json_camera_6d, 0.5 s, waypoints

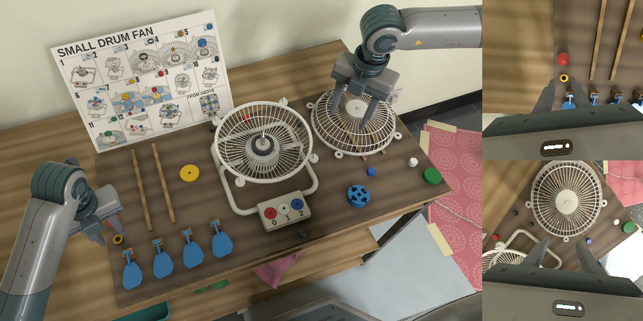R 268 -111 873, 2 51 86, 82 48 -31, 69. L -307 175 822, 2 52 85, 87 -43 24, 38. Base. Camera 849, -2 -51 -86
{"right": {"position": [0.268, -0.111, 0.873], "rotation": [0.575, -0.709, 0.409, 0.818, 0.484, -0.311], "gripper": 0.069}, "left": {"position": [-0.307, 0.175, 0.822], "rotation": [-0.489, -0.740, 0.462, 0.872, -0.427, 0.239], "gripper": 0.038}, "base": [0.000, 0.000, 0.000]}

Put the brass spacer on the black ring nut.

{"right": {"position": [0.268, -0.110, 0.873], "rotation": [0.575, -0.709, 0.409, 0.818, 0.484, -0.311], "gripper": 0.069}, "left": {"position": [-0.303, 0.192, 0.855], "rotation": [-0.488, -0.742, 0.459, 0.872, -0.429, 0.234], "gripper": 0.038}, "base": [0.000, 0.000, 0.000]}
